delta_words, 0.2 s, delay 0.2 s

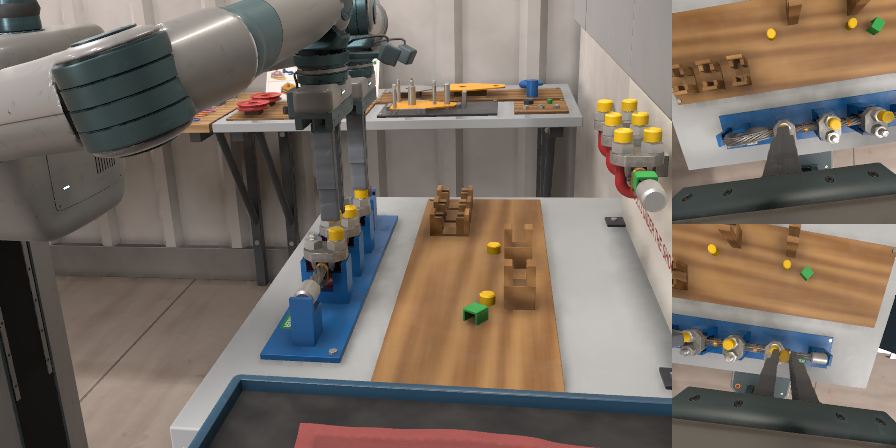R -23 307 959, 1 100 -1, -20 0 -98, 20. L 18 331 1164, 1 100 -1, -21 0 -98, 0. Camera 447, -2 33 95, 100 6 0

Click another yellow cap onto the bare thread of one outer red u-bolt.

R left 32 down 11 away 27 tipleft 1 close 19 L down 14 tipleft 1
